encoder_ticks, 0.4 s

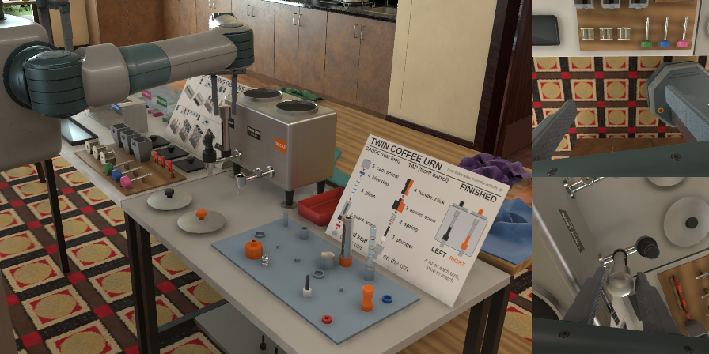R joints 92 6 -92 64 -87 89 7, 710 18 258, 0 0 -100, -78 62 0, 44. L joints 125 80 -98 118 -71 110 -138, 420 473 431, 0 0 -100, 0 -100 0, 128. Torso joints 752. Base. Camera -402 -1267 790, 65 64 -41, 71 -71 1
3097,2120,1000,2780,1056,3060,2122,44,3471,2954,935,3396,1238,3302,476,128,752,0,0,2048

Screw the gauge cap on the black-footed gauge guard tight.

3092,2119,1010,2778,1048,3066,1423,44,3471,2954,935,3396,1238,3302,476,128,752,0,0,2048
